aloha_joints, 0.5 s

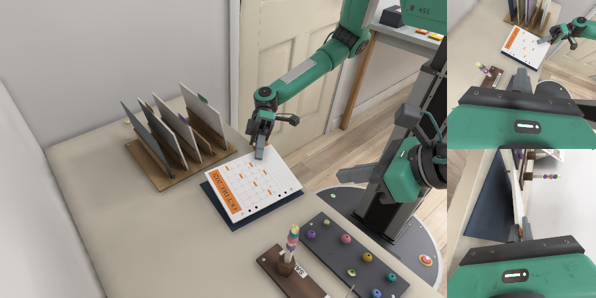R joints -28 11 8 103 101 -43 -18, 418 -238 61, 76 62 -21, 4 28 96, 5. L joints 91 36 -128 119 34 -12 -138, 460 10 221, 14 -73 -67, -98 -18 0, 0. Torso joints 768. Base. Camera 851 152 617, -46 -58 -67, -77 64 -2
[1.596, 0.625, -2.234, 2.085, 0.592, -0.210, -2.401, 0.00, -0.484, 0.199, 0.132, 1.794, 1.755, -0.746, -0.314, 0.05, 0.768, 0.000, 0.000, 0.000]

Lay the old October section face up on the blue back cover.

[1.596, 0.625, -2.234, 2.085, 0.592, -0.210, -2.401, 0.00, -0.506, 0.267, 0.042, 1.905, 1.367, -0.599, -0.073, 0.69, 0.768, 0.000, 0.000, 0.000]
